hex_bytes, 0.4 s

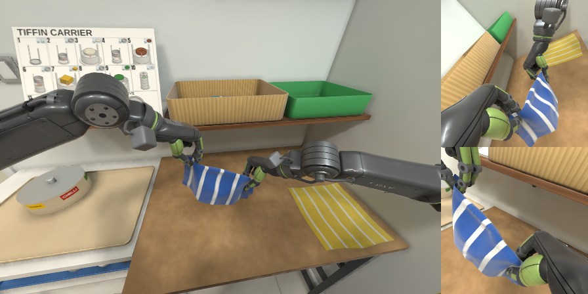R 78 359 314, -39 92 -7, -35 -8 93, 0, tips 15 38 125, 24 48 125, 5 48 126, -10 43 56, -22 42 51. L -79 253 301, 5 99 11, -77 11 -62, 0, tips 17 -44 122, 24 -57 125, 6 -53 124, -10 -43 56, -22 -42 51. Base. Head -9 34. Camera 1317, 0 57 82, 100 0 0

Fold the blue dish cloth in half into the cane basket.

7BF82B6CC7A668F839FFF8008008008008008008008008008008008008008008007D38178178297AB4F3FF7800800800800800800800800800800800800800800800800800800800800
